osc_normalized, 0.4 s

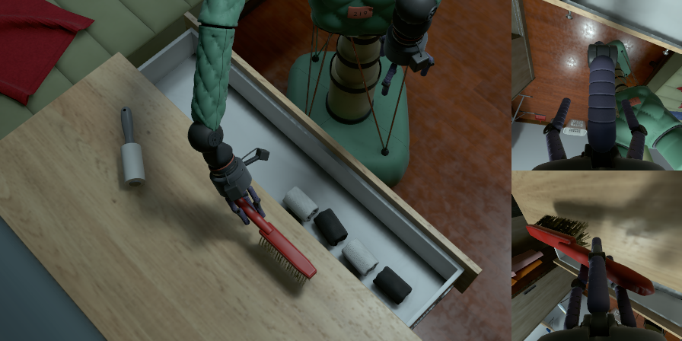R 739 -313 241, 40 41 -82, -14 -86 -49, 32. L 495 2 464, 0 0 -100, 0 -100 0, 102. Camera 1387 -251 1833, -43 -3 -90, -3 100 -2

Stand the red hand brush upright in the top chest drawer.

[-0.384, -0.080, 0.028, 0.000, 0.000, 0.000, 0.75, 0.002, 0.000, -0.001, 0.000, 0.000, 0.000, -1.00]
